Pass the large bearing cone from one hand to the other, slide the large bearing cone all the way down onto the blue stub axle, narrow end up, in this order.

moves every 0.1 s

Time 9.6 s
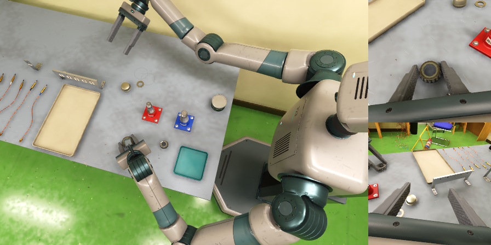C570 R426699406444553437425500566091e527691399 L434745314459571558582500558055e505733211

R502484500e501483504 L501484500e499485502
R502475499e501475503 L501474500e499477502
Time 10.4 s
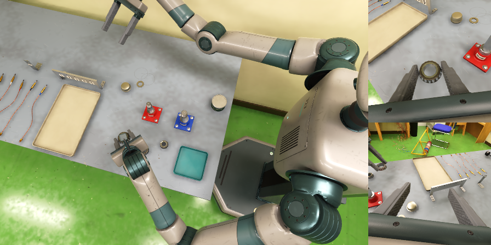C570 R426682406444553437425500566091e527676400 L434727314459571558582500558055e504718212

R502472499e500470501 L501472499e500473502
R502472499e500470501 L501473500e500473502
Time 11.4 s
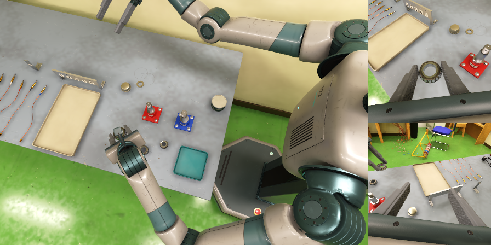C570 R426667406444553437425500566091e528659400 L434713314459571558582500558055e505701211

hold
hold
hold
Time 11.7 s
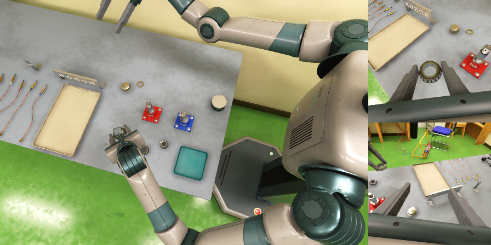C570 R426667406444553437425500566091e528659400 L434713314459571558582500558055e505701211

R506500491 L503494502501500500500
R511501481501501501497 L504490505502500500500
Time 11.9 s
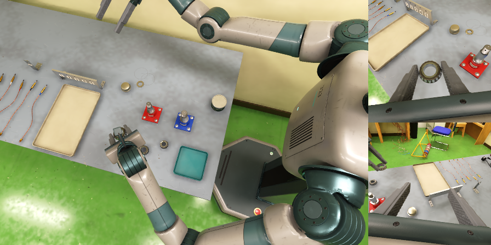C570 R426667406444553437425500566091e528659399 L434713314459570558582500558055e505701211

R518504466502502501500 L506485509503499499500
R524505455503503502500 L508480512504499499500
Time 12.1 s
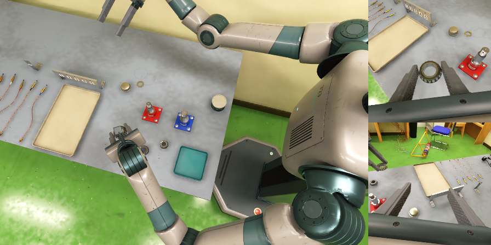C570 R428668402443553438426499567088e528666395 L435711316459570559582499558055e505701212

R528507447503503502500e514558466 L511475516506498498500
R530508443503503503497e524559476 L512470519507498498500
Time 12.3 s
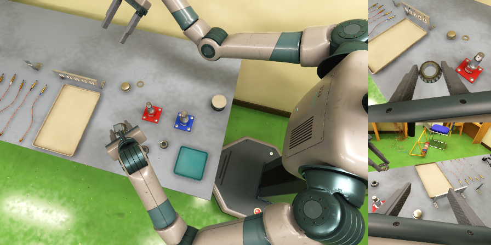C570 R432669394440554441428497569088e530676388 L436707318459569560581496559055e504701214

R531509440503503503500e530556487 L514467522508498498500
R532509439503502503500e529549484 L514465524508498498500
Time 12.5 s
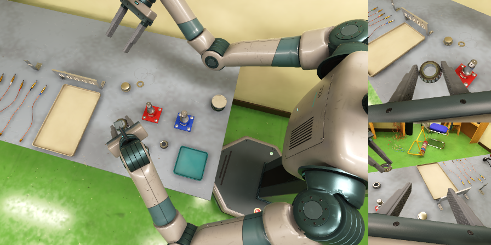C570 R437670385438554443430494571085e535686385 L438702321459566563580493559055e503701217

R532509438503502502500e524543475 L515466524508498498500
R532508437502502502497 L514466524508498498500
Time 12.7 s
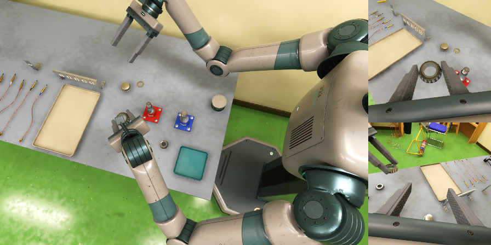C570 R442672375436555446431491572085e539693382 L440697325459564565579489560055e503701220

R531508438503502502500 L513466522508498498500
R531508439503503502500 L513467521508498498500
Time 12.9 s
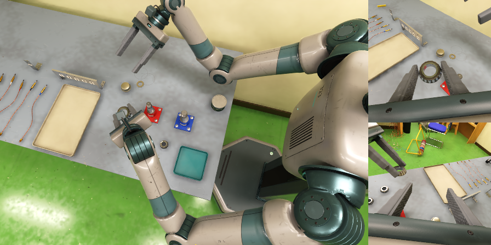C570 R447673365435555448433489573082e543699376 L442692329459561568578486560055e502701224

R530508442503503502500 L512472518507498498500
R529507446503502502500 L510476516506499498500
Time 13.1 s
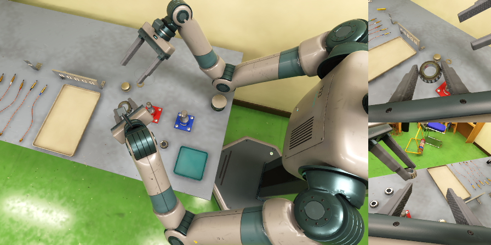C570 R452675356433555450434487574082e546705369 L444687332459559570577482561055e501701227

R523506456502502502500 L508481512505499499500
R517504467501501501497 L506486509
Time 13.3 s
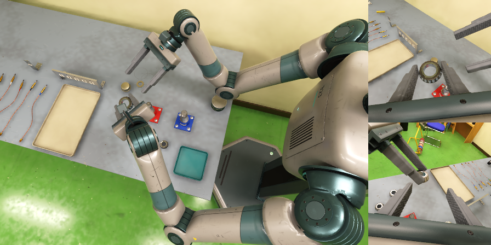C570 R456676347432555452435485575082e549708363 L445684335459557571577479560055e500700229

R510502481501500501497 L504492506
hold
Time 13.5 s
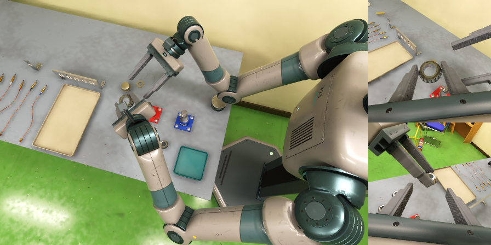C570 R458677343431555453436484575079e550710360 L446682336459556572577479560055e500700230

hold
R502499500500500500500
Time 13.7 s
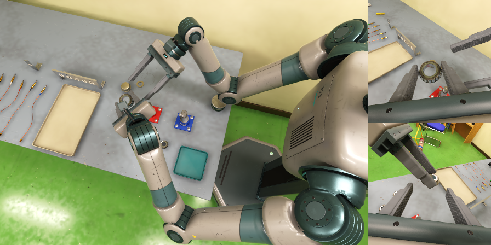C570 R459677343431555453436484575079e550710360 L446682336459557572577479560055e500700231

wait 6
R501499501
hold
hold
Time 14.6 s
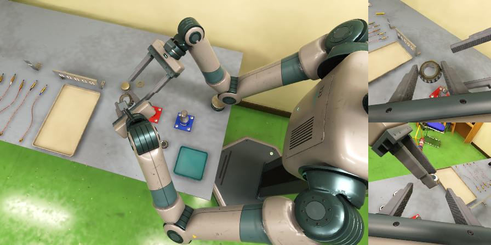C570 R459677343431555453436484575079e550710360 L446682336459557572577479560055e500700230

R495504497499500500496
R489509493499501500493
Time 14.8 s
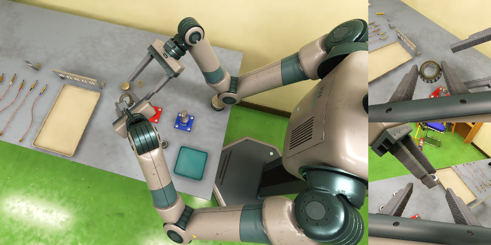C570 R458677343431555453436484575076e550710360 L446682336459557572577479560055e500700230

R484514489
R481515487
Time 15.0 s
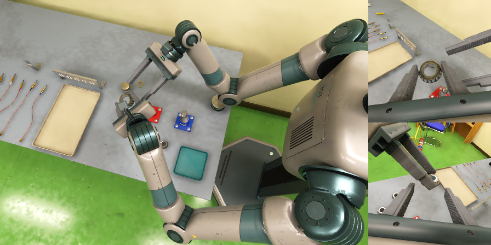C570 R456680341431555453436484576072e551710358 L446682336459557572577479560055e500700230

R481515486
R481515486500500500497 L502498500
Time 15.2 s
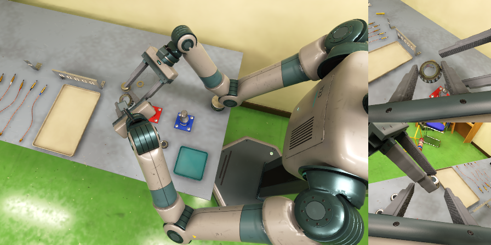C570 R452682339431555453436485576072e551711357 L446682336459557572577479560055e500700230

R483514488
R486511490
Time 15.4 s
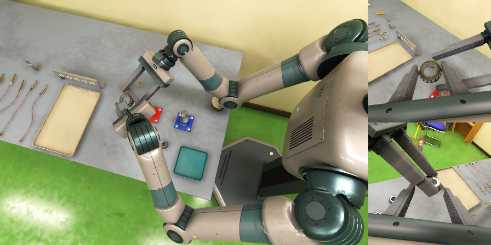C570 R449685336431555453436485575069e551711355 L446682336459557572577479560055e500700230

R491506494
R496503497
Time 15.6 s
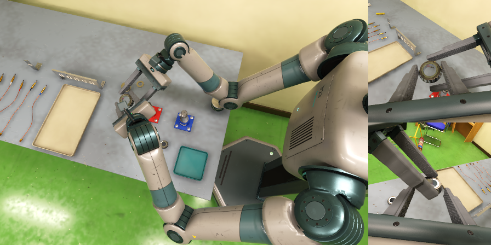C570 R447687335431555453436485576069e551711354 L446682336459557572577479560055e500700230

hold
R501499500500500501460
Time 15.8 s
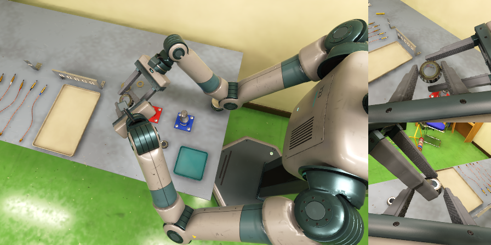C570 R446687335431555453436485576069e551711354 L446682336459556572577479560055e500700230

R501499500500500500460
R501499501500500500460 L502499500500500499500
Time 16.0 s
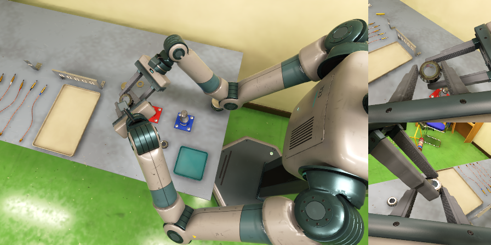C570 R446687335431555453436485575055e551711354 L446682336459556572577479560055e500700230

R501498501500500500490
R501498501500500500490
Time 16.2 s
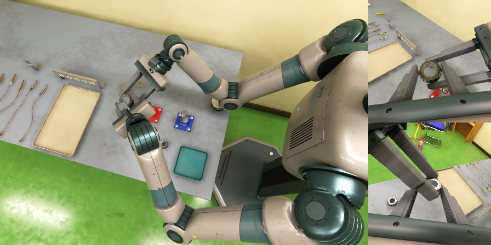C570 R446687335431555453436485575055e551711354 L446682336459556572577478560055e500700231

R501498501500501501490
hold
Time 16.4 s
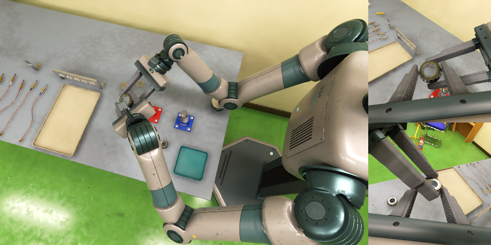C570 R446687335431555453436485575055e551711354 L446682336459556572577478560055e500700231

hold
hold
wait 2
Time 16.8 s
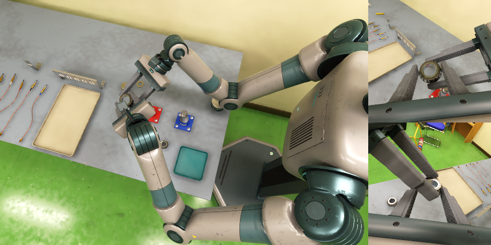C570 R446687335431555453436485576055e551711354 L446682336460556572577478560055e500700230

L502499500500499500511
hold
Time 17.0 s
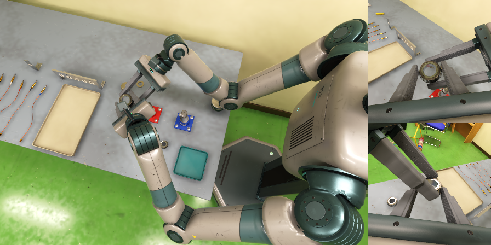C570 R446687335431555453436484576055e551711354 L446682336459556572577478560065e500700230

hold
hold
L503496497
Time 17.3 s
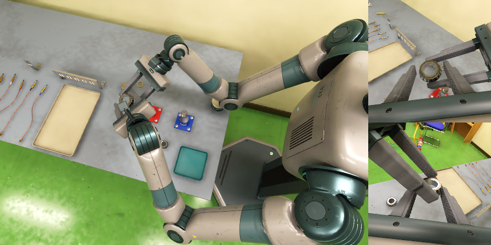C570 R446687335430555453437484576055e551711353 L446682336459556572576478561066e500701231

L507491491
R507501500499498500500 L512484481
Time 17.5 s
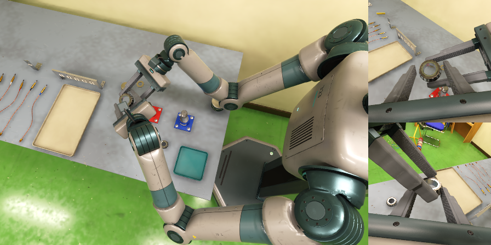C570 R446687335430555453437484576055e551711353 L446681335459556572576478561066e500700230

R516504500498495500500 L519477473499500501500
R531510500495491500500e518513511 L522476472498500502520
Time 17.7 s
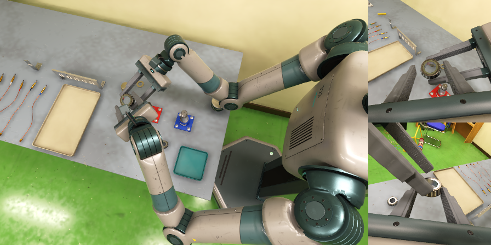C570 R448687335431554452435485575055e552712354 L449678331459556572576478561066e500699227

R547517500493486500500 L522480479496499503500
R559522501491482500500 L518487489496499503500
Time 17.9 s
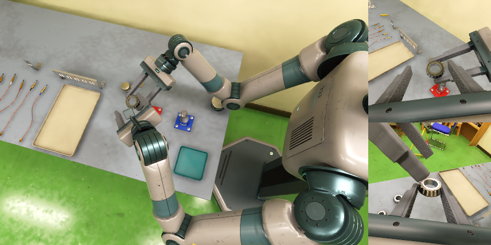C570 R454690334434553446431487571055e556714356 L452674326458557571576480561086e499698224

R567525501490479500500e544526530 L511493496
R570526501489478500500e548525536
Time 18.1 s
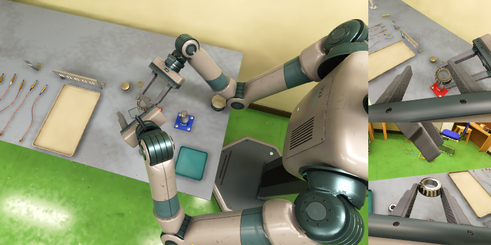C570 R464694335441550436424491564055e562719359 L455673326456558569576483562086e498697224

R572526501489478500500e554522546
R571525501489478500500e553518541
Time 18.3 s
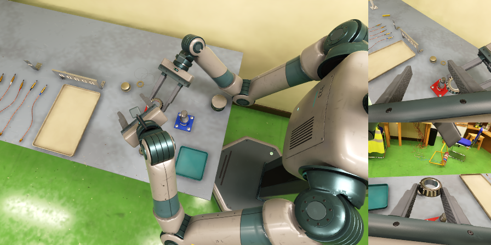C570 R475698335449546427416494555055e571723366 L455673325456558569576483563086e498697224

R569524502490479500500e554513544
R561521501491481499500e546509535 L502499500
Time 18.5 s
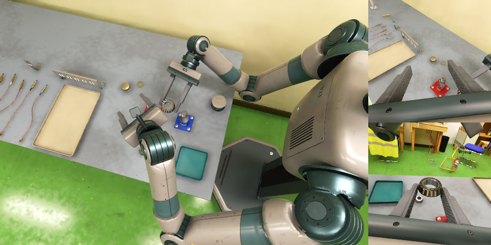C570 R486702335458541419411497545055e580726372 L455673325456558569576483563086e498697224

R549517502493485499500
R533511501495490499500
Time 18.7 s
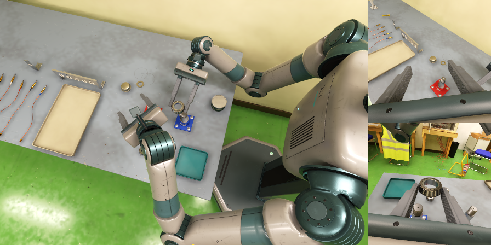C570 R495706335466538414407499536055e587727377 L455673326456558569576483562086e498697224

R518505501497494500500
hold
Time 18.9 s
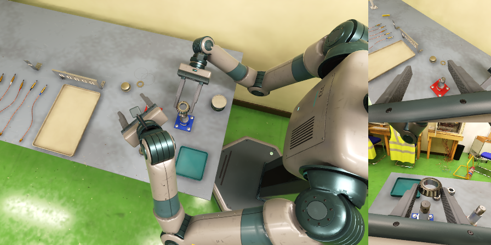C570 R499707336470536412405500532055e590727378 L455673326456558569576483563086e498697224

hold
hold
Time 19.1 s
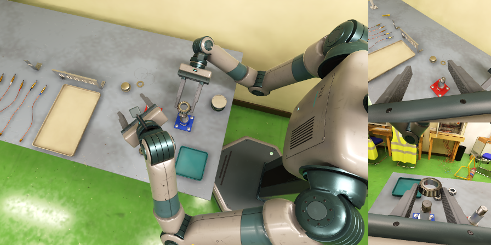C570 R499707336471536411405500531055e590727379 L455673325456558569576483563086e498697224

R502508500
R502518500499501499500
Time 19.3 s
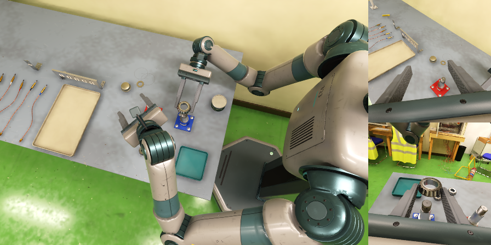C570 R499708336471536411405500531055e590727379 L455673326456558569576483563086e498697224

R502527500
R502530500
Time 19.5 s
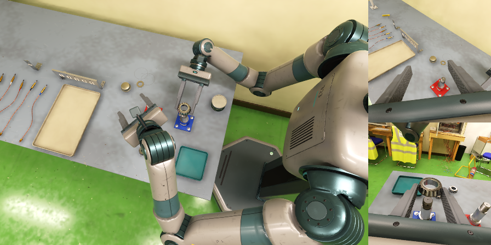C570 R500712336471535411405501532055e592728378 L455673326456558569576483563086e498697224

R502529500500500499500
R502526500
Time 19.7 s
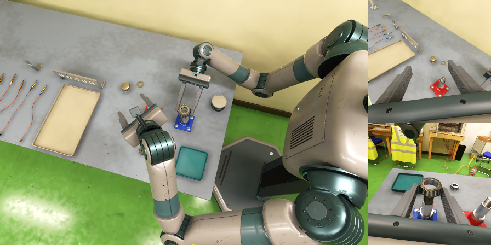C570 R500717336471535411405501532055e594729377 L455673326456558569576483563086e498697224

R502522500
R501519500
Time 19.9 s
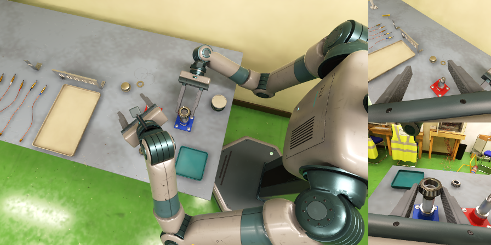C570 R500721336471535411405502532055e596729377 L455673325456558569576483563086e498697224

R501512500
R501506500
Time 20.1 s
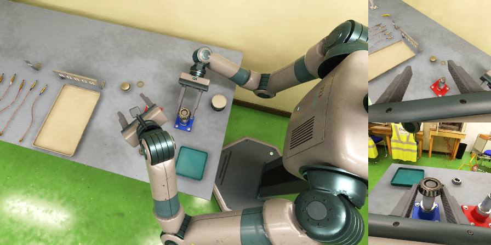C570 R500724336471536411405502532055e597730377 L455673325456558569576483563086e498697224

hold
hold
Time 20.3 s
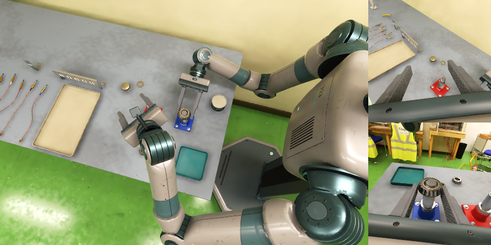C570 R500724336471536411405502532055e597730377 L455673325456558569576483563086e498697224

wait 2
R501500500
R501502500
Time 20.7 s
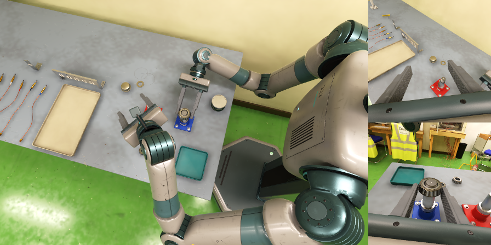C570 R500725336471536411405502532055e597730377 L455673325456558569576483563086e498697224

R501504500
R501505500
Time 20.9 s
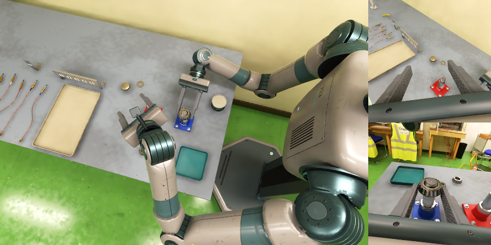C570 R500726336471536411405502532055e597730376 L455673325456558569576483563086e498697224

R501506500
R501506500
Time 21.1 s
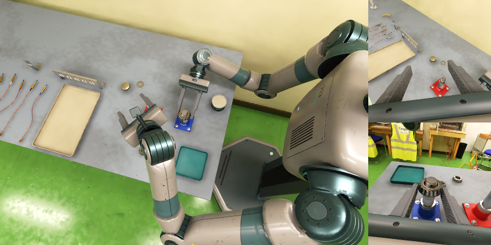C570 R500727336471536411405502532055e597730376 L455673325456558569576483563086e498697224

R501507500
R501507500e498501496
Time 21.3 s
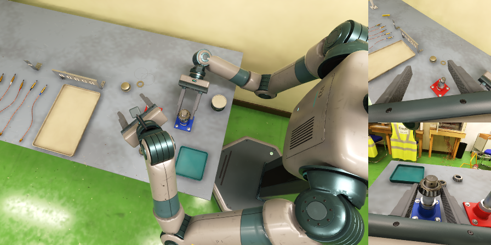C570 R500728336471536411405502532055e598730376 L455673325456558569576483563086e498697224

R501506500
R501506500
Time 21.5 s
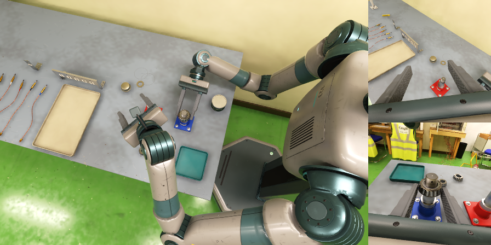C570 R500729336471536411405502532055e598730375 L455673325456558569576483563086e498697224

R501506500
R501507500
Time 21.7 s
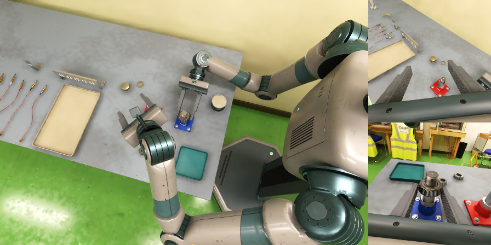C570 R500730336471536411405502532055e598730375 L455673325456558569576483563086e498697224

R501507500
R501507500
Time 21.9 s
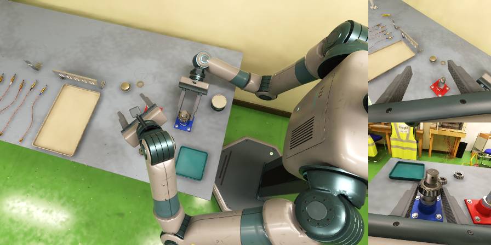C570 R500732336471536411405502532055e598731375 L455673326456558569576483563086e498697224

R501506500
R501506500
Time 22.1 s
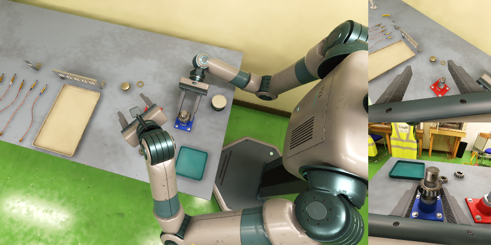C570 R500733336471536411405502532055e599731375 L455673326456558569576483563086e498697224

R501506500
R501507500
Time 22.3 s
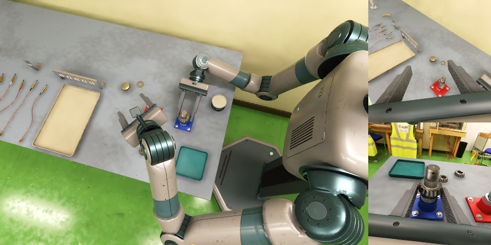C570 R500734336471536411405502532055e599731374 L455673325456558569576483563086e498697224

R501507500
R501507500
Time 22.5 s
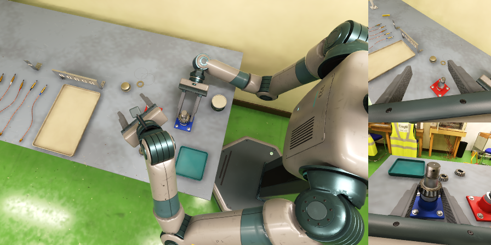C570 R500735336471536411405502532055e599731374 L455673325456558569576483563086e498697224

R501506500
R501506500
